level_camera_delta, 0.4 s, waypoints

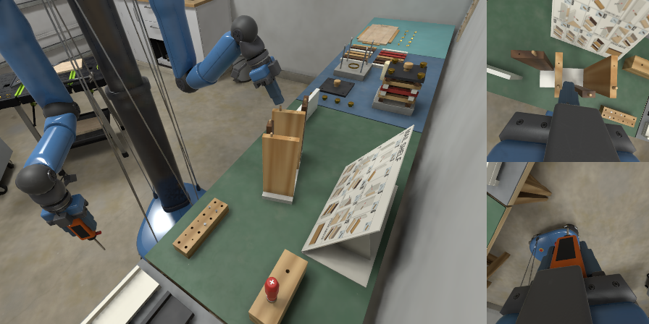R -534 652 412, 0 100 0, -95 0 -30, 46. L 82 429 711, 43 88 -20, -42 0 -91, 0. Base. Camera 1557, -5 70 71, 100 7 0

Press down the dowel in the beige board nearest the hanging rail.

R501500500500500500491 L511523516500500500501 B500500500
